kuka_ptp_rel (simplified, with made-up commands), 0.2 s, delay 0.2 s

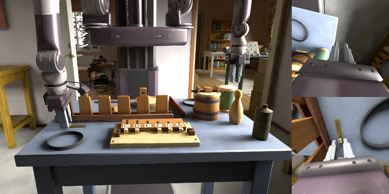R joints 16 61 25 89 -9 18 87, 351 -284 21, -24 2 -97, 97 -7 -24, 22. L joints 71 24 51 105 -20 0 -54, 149 440 110, 0 1 -100, 6 100 1, 16. Torso joints 794. Base. Camera 1037 -78 299, -96 10 -28, 11 99 -1

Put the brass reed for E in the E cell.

R: PTP_REL {A1 0.01, A2 0.11, A3 -0.07, A4 -0.15, A5 0.01, A6 0.15, A7 -0.02}
